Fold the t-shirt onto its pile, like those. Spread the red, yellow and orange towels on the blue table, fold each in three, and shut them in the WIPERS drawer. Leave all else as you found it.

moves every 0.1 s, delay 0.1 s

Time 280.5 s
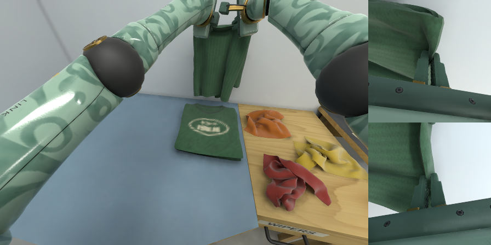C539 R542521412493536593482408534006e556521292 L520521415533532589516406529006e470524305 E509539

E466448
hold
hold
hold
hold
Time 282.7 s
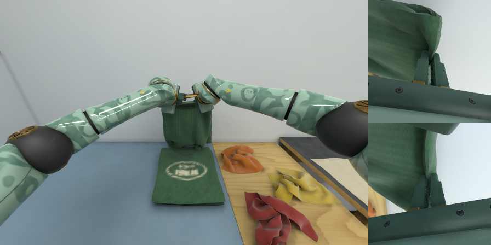C526 R513549400485546587471413541006e571528300 L490549400515543589516410541006e433541302 E500526

R500521475495501502500 L499521476495499499500
R500521476495501503500 L499521477495499499500
R500522476495502503500 L500521476494499499500
R500522477494502503500 L500521477494499498500e489505498
R500522477494501504500 L500521477494499498500
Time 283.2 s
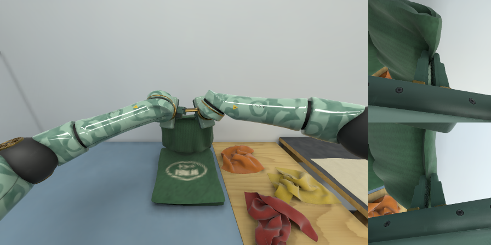C526 R513561387485553584476416549006e580529299 L491561387515551585514414549006e424547301 E500526

R500522476495501504500 L499521477494499498500
R501521476495502503500 L500521476495499499500
R500521476494502503500 L500521477495499499500
R500522477493501503500 L499522477495499498500
R500522477493501504500 L499521477495500498500
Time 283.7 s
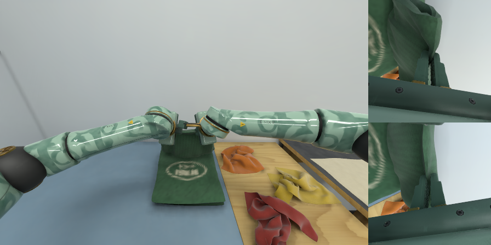C526 R513573374483560578483420557006e586532298 L490573374515558580510418557006e419551299 E500526

R500521476494501504500 L500521476495500498500
R500521476494501504500 L500521477495499498500
R500522477493501503500 L500522477495499498500
R500522477493501503500 L500521477495500498500
R500521476493501504500 L499521476495500498500
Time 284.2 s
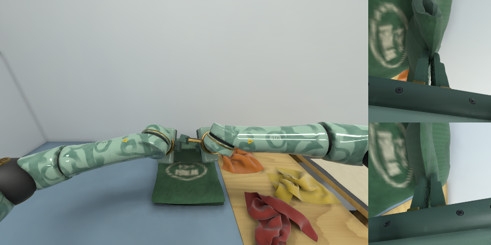C526 R513585362480567571489426567006e591537297 L490585362517564575506423564006e414557297 E500526

R500521476493501504500 L500521476496500498500e493506496
R500521476493501503500 L500521477496499498500e493507496
R500521476494501503500 L499521477495500498500
R500521476494501503500 L499521476495500498500
R500521476495501502500 L500521475495500498500
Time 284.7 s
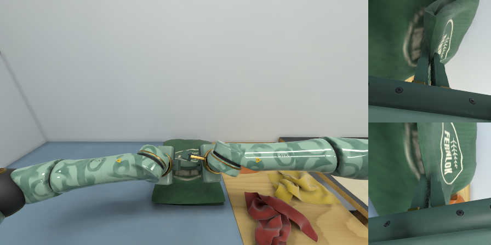C526 R513597349476574563495434575006e595543296 L490597349520569570503428570006e410562295 E500526

R500521475495501502500 L500520475496500498500
R500520476495501502500 L500520476496500498500
R500519478495500502500 L500518478496501498500
R500517480495500502500 L499516480496501499500
R500512483496500502500 L499513484497500499500
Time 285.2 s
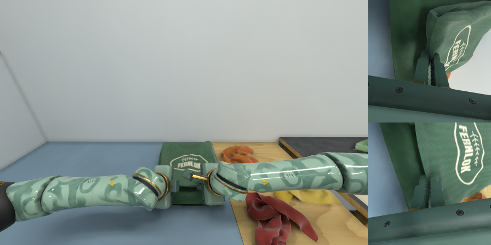C526 R513608337474578557498441581006e597549294 L490608337523573564501434575006e407568292 E500526

R500508488497501501500 L500509489498500499500
R500504494 L500505494
hold
R501500499
hold
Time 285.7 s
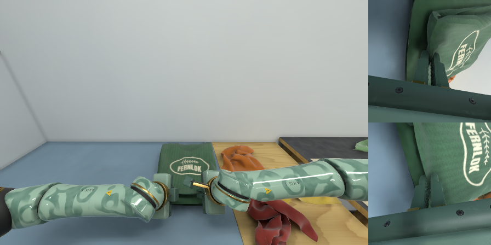C526 R513611333473580554500444583006e598552294 L490612333524574563500435576006e406571291 E500526

hold
hold
L500499499
hold
R500500499500500500520 L500499499500500500520
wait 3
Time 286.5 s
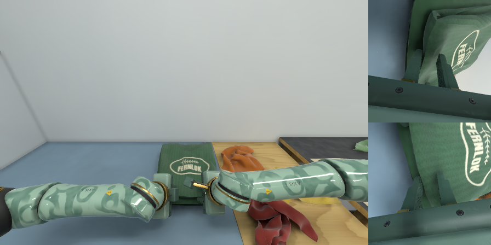C526 R513612333473580554500444583026e598552294 L490611333524574563500435576026e406571291 E500526

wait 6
R500500500
hold
hold
hold
R501491493499500501500e503491499 L499491493499500500500
R503482487498500501500 L497483487497500500500
R504478484497499500500 L497479485497499500500
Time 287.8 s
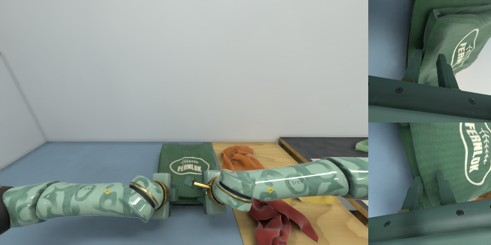C526 R514609331472580553500445583026e599550294 L490609331524575562500436577026e406570291 E500526

R503480485497499500500 L497481486498499500500
R502488491 L498489491
L500496497499500500500
hold
hold
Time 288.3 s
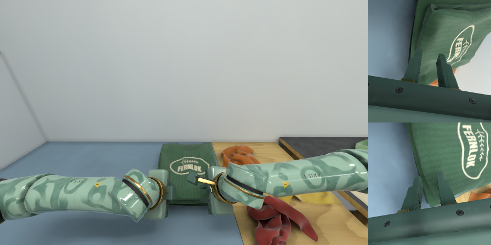C526 R515603327472582551500447585026e602545292 L489603327524577560499439579026e404565292 E500526

R503494497498501499518 L497494497498500501518
R506488495496502498500 L493488494495499502500
R510482494493502496500 L489482492492498503500
R513478493490503494500 L485478489490498504500
R517477493489504493500 L481476487488498505500
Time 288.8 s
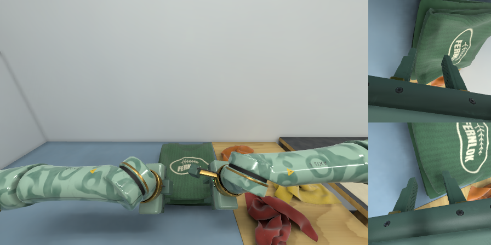C526 R518597325477586545499454589044e602541291 L486597324520582553500446584044e403560292 E500526

R519477493488504492500 L477477485487497506500
R521479495489503493500 L473480483487497506500
R522482496490502494500 L470482483488498506500
R523484497491501494500 L468484482489498506500
R524485497491501494500 L465486481489498506500
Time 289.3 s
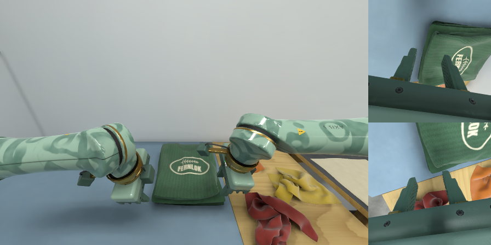C526 R529586322490596528499472596044e604530288 L472586316510593534500465594044e397544289 E500526

R524488498492502495500 L465489481489499506500
R521492498493502495500 L467491483490499505500
R517495499494501496500 L473494486493499504500
R513496499496501497500 L480497490495499503500
L489499494497499502500
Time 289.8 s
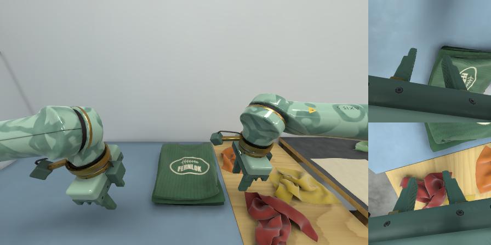C526 R540582321498599515500485599044e607526284 L456581307501598519500481598044e387537280 E500526

R502499500499500499500 L496499498
R501500500
hold
E498502
E490517
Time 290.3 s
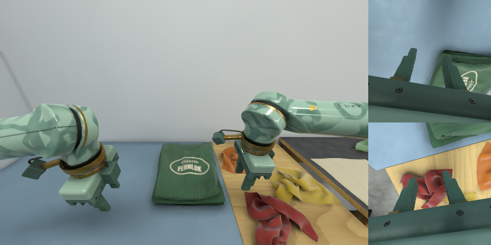C526 R541581321500599514500486599044e608525284 L454581306500598517500483598044e385536278 E500526

E476539
E466556
E467554
hold
hold
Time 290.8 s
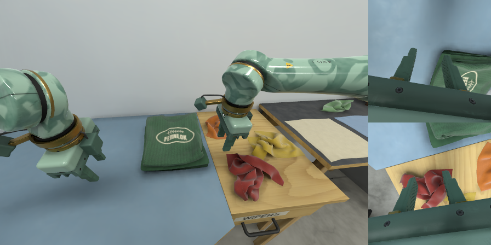C538 R529577327498599514487486598044e599520298 L444577300498598517487483598044e379532264 E493538

hold
hold
hold
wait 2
B500497500
B502487500
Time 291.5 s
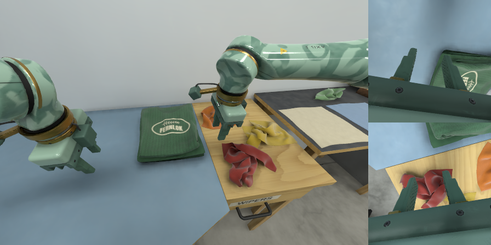C540 R527576328498599513485486598044e598520300 L443576299497598517485483597044e379531262 E491540

B505473500
B507460500
R503501501 B508451500
B509449500
B508455500
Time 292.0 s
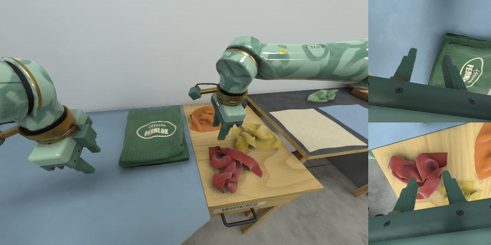C540 R527576328498599513485486598044e595520300 L443576299497598517485483597044e376531261 E491540

B506466500
B503481500
hold
hold
hold
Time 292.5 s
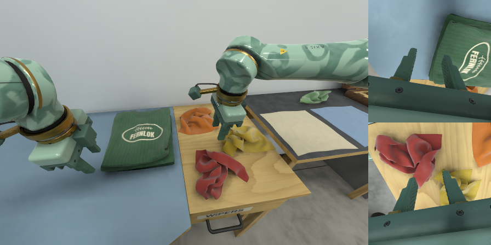C540 R527576328498599513485486598044e598520301 L443576299497598517485482597044e379531262 E491540

hold
hold
hold
R500499499500501500494 L500500500500500500494
R502500499500503500500 L504500502
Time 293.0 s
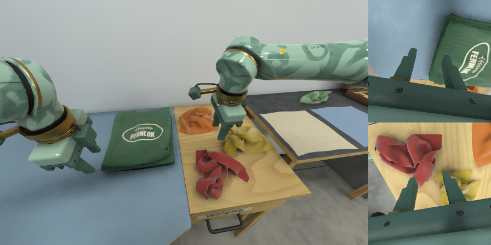C540 R527576328498599513485486598044e598520301 L443576299497598517485483597042e379531262 E491540

R504500499500506501500 L508499504500499500500
R506500498499511501500 L512499506499498500500
R508500497499514501500 L516500508499497499500
R510500497499517501500 L519501510499497499500
R510500497498518501500 L520501511499497499500
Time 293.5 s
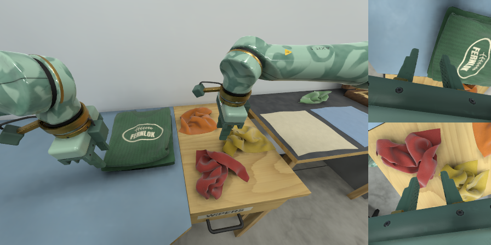C540 R530576327499599513503488599038e600520300 L449576303498599516482484597038e383530267 E491540

R510501497498519502500 L521500512499497499500
R510501497499519502500 L521501512499497499500
R510501496499519501500 L521501511499497499500
R509501496498519501500 L520501510499497499500
R509501496498519501500 L519501511500497499500
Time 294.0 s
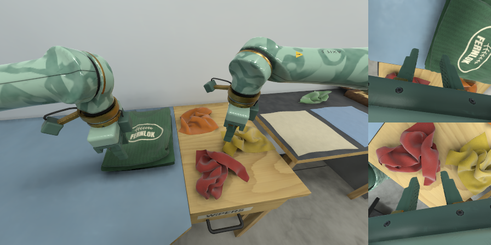C540 R535577325500600510538491592038e604522298 L460577309498599513476487596038e393528276 E491540

R509501496498519502500 L519502511500497499500
R508502496499519502500 L520502510499497499500
R508502496499519501500 L520502509499497499500
R508502497498519501500 L519502509499497499500
R507502496498519501500 L518502510499497499500
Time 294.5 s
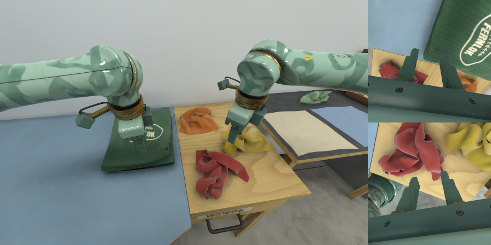C540 R540578324500600506569496572038e608525296 L470578315498599511470489595038e403527283 E491540

R507502496499519501500 L518502510499496499500
R507502496500519501500 L519502509499496500500
R507503495500519500500 L519503509500496500500
R507503495499519500500 L519503509500497499500e518506508
R506504496499519500500 L518504509499497499500
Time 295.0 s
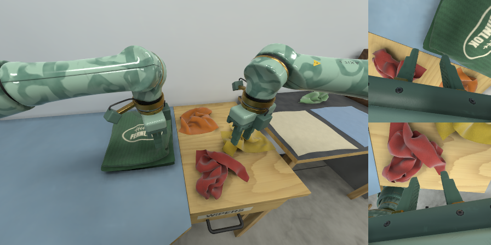C540 R544579322500600505590498543038e611528294 L480580321498600509463491593038e414527288 E491540

R506504496499518500500 L518504509499496499500
R506504495500518501500 L519504509500496499500
R506504495500519501500 L519504509500496499500
R506505495499519500500 L518505508499496500500
R505506495499519500500 L517506508499496500500
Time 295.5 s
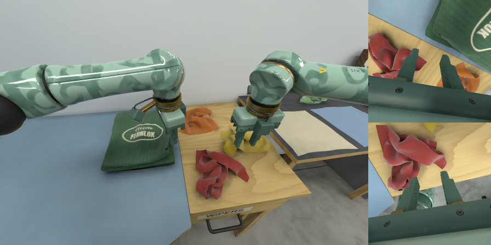C540 R547582320500600503600499509038e614531292 L490582327499600507457493590038e425530292 E491540

R505506496499519500500 L517506508500496499500
R505505495499519500500 L516505508500496499500
R505505495500519501500 L515506507499497499500
R504506496500519501500 L515506507499497499500
R504507496499519500500 L514506506500496500500
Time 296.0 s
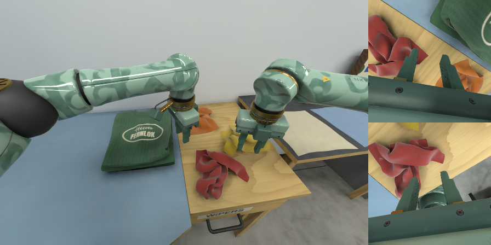C540 R550585318500600501596500473038e617534290 L499586331499600504451496587038e436532294 E491540

R503507496499519500500 L513507506500496500500
R503507496500519500500e503502497 L512507505499497499500
R503507497500519500500 L511507504499497499500
R502507497500519500500 L510508504500497500500
R502508497500519500500 L510508504500497500500
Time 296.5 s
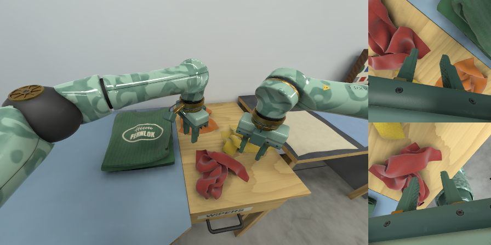C540 R551590316500600500580500440038e618536289 L506590334499600503445498583038e444535295 E491540

R502509497500518500500 L510509504
R502510497500519500500 L510510503499498499500
R502510497500519500500 L509510503499497499500
R502511497500519500500 L508510503500497500500
R502511497501519500500 L508511503500498500500
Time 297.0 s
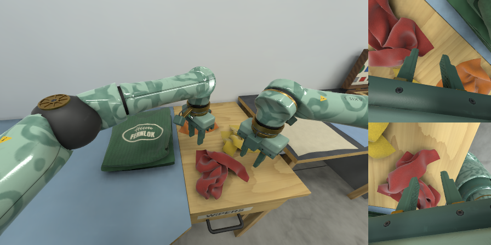C540 R553595315500600500554500416038e619540287 L511595337500600501441499581038e452539294 E491540

R501511497501519500500 L507512503500498500500
R501511498500517500500 L506511502500498500500
R501510498500515500500 L505510501500498500500
R500507498500512500500 L504507500
R500505498500508500500 L502505500500499500500
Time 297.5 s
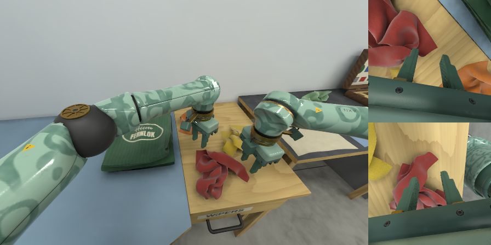C540 R553601314500600500524500403038e620544286 L514601338500600500438500578038e458543293 E491540

R500503499500504500500
L500501500
hold
hold
R500500500500498500494 L500502501500499499492
R500502500500495500500 L500505503
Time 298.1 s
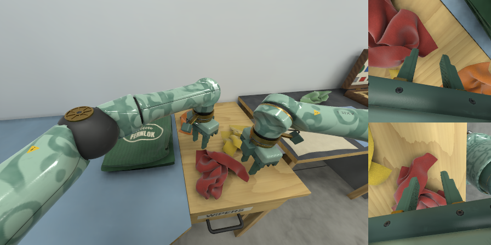C540 R553602314500600500519500402038e620545286 L515602338500600500438500578038e459544293 E491540

R500505500500492500500 L499508505500499500500
R500507500500490500500 L500511505500498500500
R500510500500488500500 L501514504500497500500
R500513501500487500500 L501516503500497500500
R500516501500486500500 L502517502
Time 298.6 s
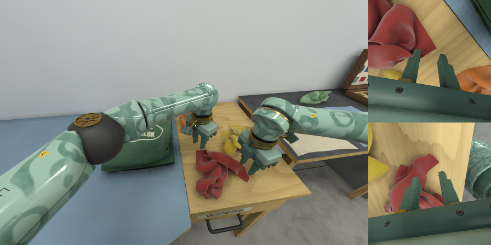C540 R553606314500600500534500406032e620546287 L515608341500600500435500576030e462547292 E491540

R500518501500486500500 L502518500500499500500
R499518501500489500500 L504516498
R499517501500492500500 L504513496
R500514501501495501500e498502501 L504509496
R500510500501498501500 L503506496
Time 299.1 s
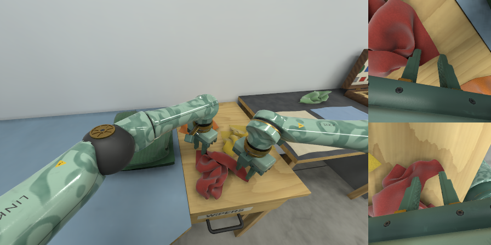C540 R553615315500600499554499416032e619550288 L516617341500600499433501575030e465553291 E491540

R500504500500499500500 L502502497
hold
hold
hold
R500500499
R500501499 L500501499
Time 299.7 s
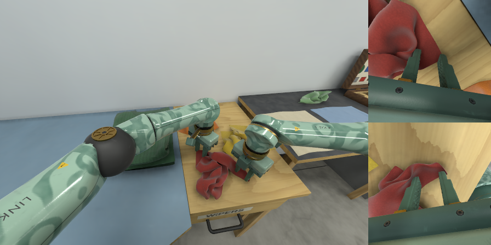C540 R553618315500600500556500417032e619550288 L517618340500600500433501575030e465554291 E491540

R500502499 L500502499
L500502500
R500502500 L500502500
R500502500 L500502499
R500502499 L500503499
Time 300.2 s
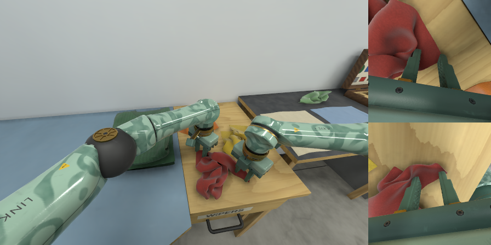C540 R553619315500600500556500417032e619550288 L517619340500600500433501575030e466554290 E491540

R500502499 L500503499
R500502499 L500502499
L500503499
R500502499
hold
hold
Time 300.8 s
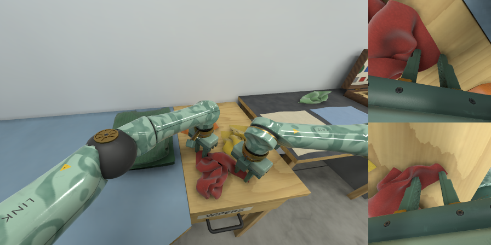C540 R553620315500600500556500417032e619551288 L517620340500600500433500575030e466555290 E491540

hold
R500502499500500500490 L500503500500500500490
R500502499499500500490 L500502500500500500490
R500502499499500500490 L500502499499500500490
R500502499499500500490 L500503499499500499490
R500503499499500500493 L500503499500500499494
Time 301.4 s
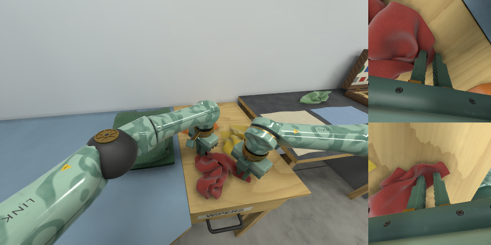C540 R553620315500600501556501417012e619551288 L517620340500600500433500575011e466555290 E491540

R500502499499500500494 L500503499500500500495
R501502499
R501503499499500499495
L500502500
R501502499
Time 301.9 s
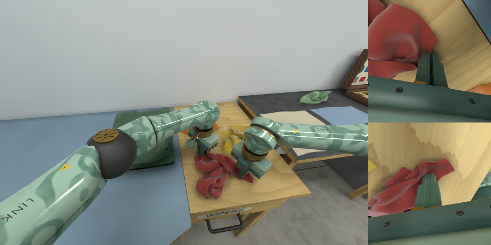C540 R553620316500600500556500417000e619551288 L517620340500600500433500575003e466555291 E491540

hold
R500502499500500500500 L500503499
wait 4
R501503499
L500502499
R500502499
L500503500
hold
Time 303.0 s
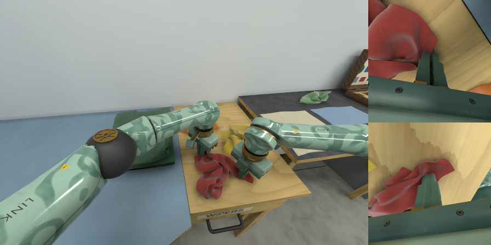C540 R553620315500600501556501417000e619551288 L517620340500600500433500575003e466555291 E491540

hold
hold
hold
R500503499
L500502500
hold
hold
R501502499 L500503499
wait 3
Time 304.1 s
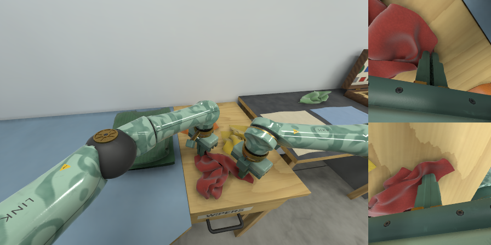C540 R553620315500600501556500417000e619551288 L517620340500600500433500575003e466555291 E491540

R500503500
hold
L500502500
R500502499 L500503500
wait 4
R500503500
hold
hold
hold
R500502499
hold
hold
L500502500
hold
R500503500 L500503500
hold
hold
R500502499
hold
hold
R500503500
hold
hold
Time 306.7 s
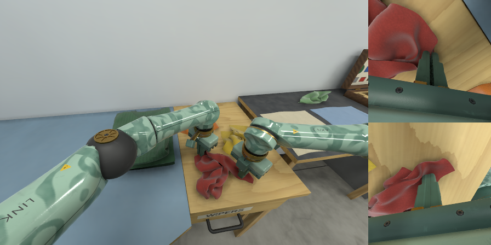C540 R553620315500600501556500417000e619551288 L517620340500600500433500575003e466555291 E491540

hold
hold
hold
R501502500
hold
hold
R500503499
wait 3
R501492500499498500500
R502486500498497501500
R501489500499498501500
R501496500500499500500
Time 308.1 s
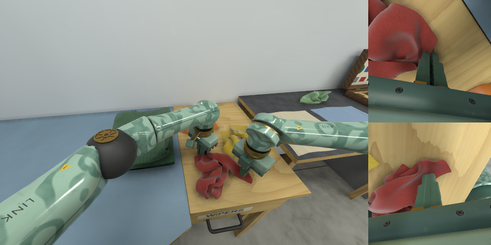C540 R554616315499600499558500418000e619550287 L517620340500600500433500575003e466555290 E491540

hold
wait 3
R499501501
hold
hold
hold
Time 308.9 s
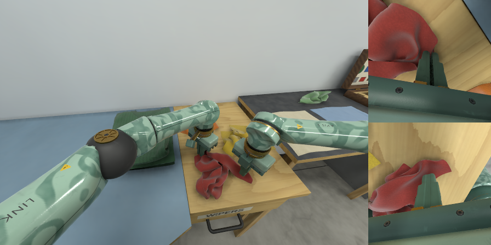C540 R553616315500600499558500419000e619549288 L517620340500600500433500575003e466555290 E491540

R501498500500497500540
R502496499500493500540
R502495498500489500540
R502494498500486500517
R503494498500484500500
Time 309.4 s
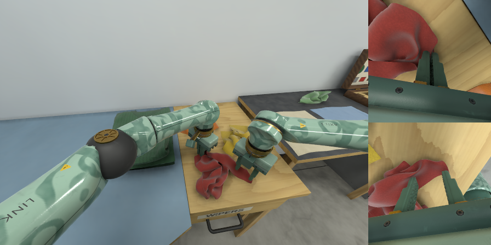C540 R554614315500600500568500427051e620548287 L517620340500600500433500575003e466555290 E491540

R503495498500482500500
R503495498500481500500
R503496498500481500500
R504497498499481500500
R503498499499481500500
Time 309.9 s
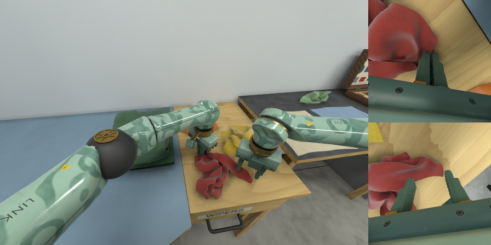C540 R556612314500600500589500454051e622546285 L517620340500600500433500575003e466555290 E491540

R503499499500482500500
R503500498500482500500
R503501498500481500500
R503502498500481500500
R503504498500481500500
